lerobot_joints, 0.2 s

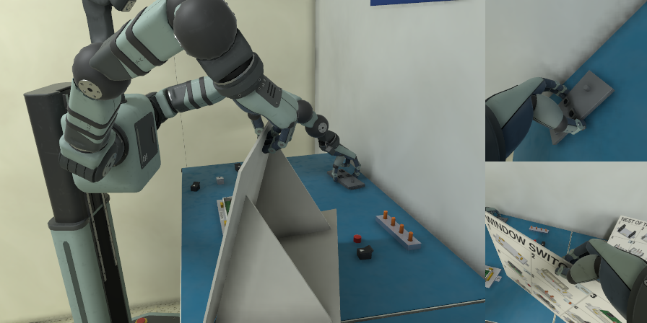R joints 151 34 4 40 53 -92 -57, 486 -440 346, -21 54 -82, 97 0 -25, 0, tips 13 32 104, 18 42 105, 4 42 105, -11 41 102. L joints 110 4 33 55 45 -9 -7, 695 184 16, -1 0 -100, -92 -38 1, 55, tips 12 -4 105, 20 -72 106, 6 -73 105, -8 -34 55. Torso joints 663. Base. Camera 518 -1004 517, -12 93 -35, 99 10 -6
{"right_j1.pos": 150.8, "right_j2.pos": 34.3, "right_j3.pos": 3.7, "right_j4.pos": 39.6, "right_j5.pos": 52.8, "right_j6.pos": -91.8, "right_j7.pos": -57.3, "right_grip.pos": 0, "right_thumb_x.pos": 12.7, "right_thumb_y.pos": 32.4, "right_thumb_z.pos": 104.0, "right_index_x.pos": 17.6, "right_index_y.pos": 42.2, "right_index_z.pos": 104.7, "right_middle_x.pos": 3.5, "right_middle_y.pos": 42.0, "right_middle_z.pos": 105.0, "right_ring_x.pos": -10.6, "right_ring_y.pos": 40.6, "right_ring_z.pos": 102.1, "left_j1.pos": 109.7, "left_j2.pos": 4.3, "left_j3.pos": 33.4, "left_j4.pos": 55.4, "left_j5.pos": 44.5, "left_j6.pos": -9.2, "left_j7.pos": -6.8, "left_grip.pos": 69, "left_thumb_x.pos": 12.4, "left_thumb_y.pos": -4.4, "left_thumb_z.pos": 104.5, "left_index_x.pos": 19.7, "left_index_y.pos": -71.8, "left_index_z.pos": 105.7, "left_middle_x.pos": 5.8, "left_middle_y.pos": -72.8, "left_middle_z.pos": 105.4, "left_ring_x.pos": -8.1, "left_ring_y.pos": -33.7, "left_ring_z.pos": 55.0, "t1.pos": 663.4, "forward.pos": 0.0, "left.pos": 0.0, "turn_left.pos": 0.0}

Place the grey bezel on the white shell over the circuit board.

{"right_j1.pos": 150.9, "right_j2.pos": 34.2, "right_j3.pos": 3.6, "right_j4.pos": 39.5, "right_j5.pos": 52.7, "right_j6.pos": -92.0, "right_j7.pos": -57.2, "right_grip.pos": 1, "right_thumb_x.pos": 13.9, "right_thumb_y.pos": 59.5, "right_thumb_z.pos": 90.0, "right_index_x.pos": 15.6, "right_index_y.pos": 23.5, "right_index_z.pos": 93.9, "right_middle_x.pos": 3.7, "right_middle_y.pos": 36.4, "right_middle_z.pos": 102.1, "right_ring_x.pos": -9.9, "right_ring_y.pos": 37.0, "right_ring_z.pos": 100.3, "left_j1.pos": 109.8, "left_j2.pos": 4.3, "left_j3.pos": 33.4, "left_j4.pos": 55.5, "left_j5.pos": 44.5, "left_j6.pos": -9.1, "left_j7.pos": -6.7, "left_grip.pos": 67, "left_thumb_x.pos": 12.4, "left_thumb_y.pos": -5.3, "left_thumb_z.pos": 104.5, "left_index_x.pos": 19.7, "left_index_y.pos": -70.1, "left_index_z.pos": 105.7, "left_middle_x.pos": 5.8, "left_middle_y.pos": -72.6, "left_middle_z.pos": 105.4, "left_ring_x.pos": -8.1, "left_ring_y.pos": -33.7, "left_ring_z.pos": 55.1, "t1.pos": 663.5, "forward.pos": 0.0, "left.pos": 0.0, "turn_left.pos": 0.0}
